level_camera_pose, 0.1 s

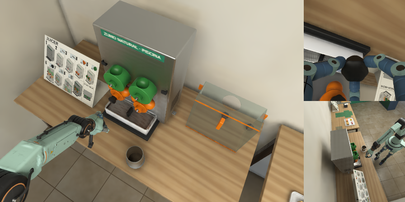R -238 932 452, 10 87 47, -84 -18 52, 33, tips 0 -24 146, 22 12 146, -21 13 146. Base. Camera 1095, 2 84 54, 100 -2 0
R441733363510587547416482552033t500500500i500500500m500500500 B500500500

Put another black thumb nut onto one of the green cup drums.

R441728365513581557411485543018t500525487i469483480m532481478
